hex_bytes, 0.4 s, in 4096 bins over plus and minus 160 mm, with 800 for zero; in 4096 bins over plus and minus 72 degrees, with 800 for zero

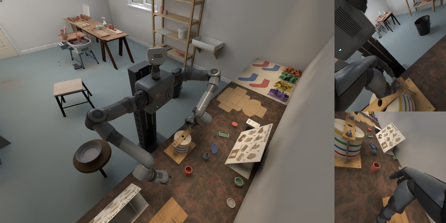R 2 916 296, 1 100 1, 100 -1 8, 71, tips 17 -13 122, 29 106 124, 6 44 75, -13 40 66. L 219 877 690, 0 100 -1, 65 -1 -76, 11, tips 17 -27 123, 25 -66 125, 6 -44 75, -13 -40 66. Base. Camera 1859, 3 72 69, 100 -4 0

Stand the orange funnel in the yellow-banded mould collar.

79B8147647FE80088F65C7FE88280B7F57848108008008008008008008478257257FF802768E1D800800800800800800800800800800800800800800800
